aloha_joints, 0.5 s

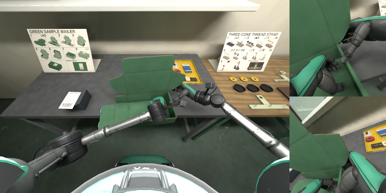R joints 5 52 -19 109 101 -28 17, 469 -137 880, 0 91 -42, 100 0 -1, 94, tips 2 -8 122, 22 100 126, 4 101 125, -12 102 121, -28 101 104. L joints 34 14 -68 108 -2 -80 86, 407 -110 807, 5 -34 -94, -99 -12 0, 44, tips 15 -17 125, 22 -76 126, 4 -77 125, -14 -85 123, -28 -79 109. Torso joints 260. Base. Head 0 47. Camera 125 0 1305, 60 0 -80, 0 -100 0
[0.594, 0.240, -1.186, 1.888, -0.040, -1.400, 1.499, 0.46, 0.015, -0.017, 0.125, 0.022, -0.076, 0.126, 0.004, -0.077, 0.125, -0.014, -0.085, 0.123, -0.028, -0.079, 0.109, 0.080, 0.915, -0.331, 1.905, 1.764, -0.493, 0.292, 0.98, 0.002, -0.008, 0.122, 0.022, 0.100, 0.126, 0.004, 0.101, 0.125, -0.012, 0.102, 0.121, -0.028, 0.101, 0.104, 0.260, 0.000, 0.000, 0.000, 0.000, 0.819]

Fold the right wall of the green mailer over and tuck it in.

[0.595, 0.240, -1.182, 1.882, -0.032, -1.395, 1.497, 0.46, 0.015, -0.017, 0.125, 0.021, -0.077, 0.126, 0.004, -0.077, 0.126, -0.013, -0.078, 0.122, -0.027, -0.079, 0.109, 0.069, 0.753, -0.272, 1.704, 1.914, -0.662, -0.082, 0.99, 0.006, -0.007, 0.123, 0.021, 0.105, 0.124, 0.004, 0.101, 0.125, -0.012, 0.102, 0.121, -0.028, 0.101, 0.104, 0.260, 0.000, 0.000, 0.000, 0.000, 0.818]
